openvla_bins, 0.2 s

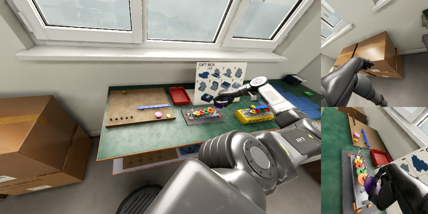R 375 -13 697, -17 67 72, -88 -43 19, 3, tips 19 34 106, 20 57 108, 6 45 63, -10 43 56, -22 42 51. L -477 168 204, -10 68 73, 71 56 -42, 96, tips 15 12 123, 21 -106 124, 4 -106 125, -13 -107 122, -28 -104 102. Base. Head -46 41. Camera 559, 10 -68 -73

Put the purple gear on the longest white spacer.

127 129 128 128 128 128 0 128 128 128 128 128 128 128 128 128 128 128 128 128 128 128 128 128 128 128 128 128 255 128 128 128 128 128 128 128 128 128 128 128 128 128 128 128 128 128 128 128 128
